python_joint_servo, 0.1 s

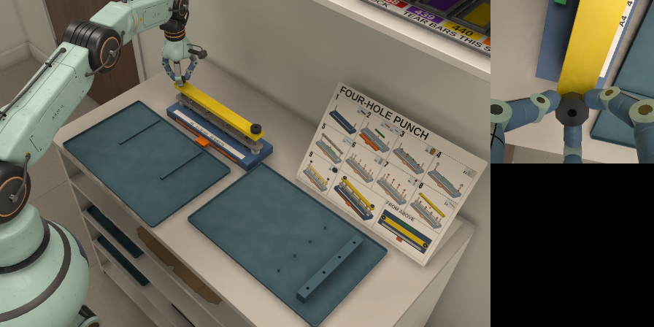R joints -20 67 38 -2 72 -145, 655 242 131, 0 -1 -100, -97 24 0, 26, tips 0 -21 146, 19 10 146, -17 11 146. Torso joints 319. Base. Camera -128 -815 1125, 49 48 -73, 70 -71 0
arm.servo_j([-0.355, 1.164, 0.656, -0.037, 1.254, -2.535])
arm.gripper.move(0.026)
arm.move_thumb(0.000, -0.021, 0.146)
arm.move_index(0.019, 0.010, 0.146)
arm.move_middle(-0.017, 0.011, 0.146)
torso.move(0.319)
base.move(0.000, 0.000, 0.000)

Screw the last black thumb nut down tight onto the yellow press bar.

arm.servo_j([-0.355, 1.162, 0.659, -0.034, 1.252, -2.075])
arm.gripper.move(0.010)
arm.move_thumb(0.000, -0.011, 0.142)
arm.move_index(0.006, 0.004, 0.140)
arm.move_middle(-0.005, 0.002, 0.140)
